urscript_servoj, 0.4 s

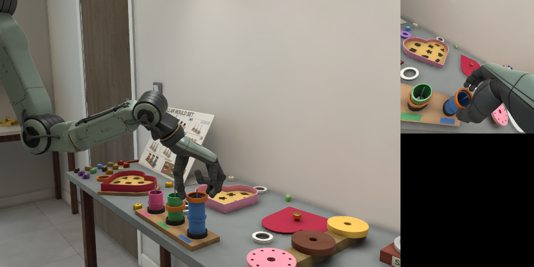R joints 74 18 92 24 -82 -38, 337 -521 937, 1 2 -100, 84 -54 0, 59, tips 19 17 149, 31 95 150, 8 96 150, -13 48 80. Torso joints 745. Base. Camera -401 -1114 1262, 77 61 -17, 62 -79 -1
servoj([1.2829, 0.3152, 1.6075, 0.4233, -1.4299, -0.6619])
rq_move(124)
set_thumb([0.019, 0.017, 0.149])
set_index([0.031, 0.095, 0.150])
set_middle([0.008, 0.096, 0.150])
set_ring([-0.013, 0.048, 0.080])
set_torso([0.745])
set_base([0.000, 0.000, 0.0000])

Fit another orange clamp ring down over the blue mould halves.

servoj([1.2899, 0.2899, 1.6563, 0.4439, -1.4037, -0.6746])
rq_move(125)
set_index([0.031, 0.096, 0.150])
set_middle([0.008, 0.095, 0.150])
set_ring([-0.013, 0.048, 0.079])
set_base([0.000, 0.000, -0.0001])
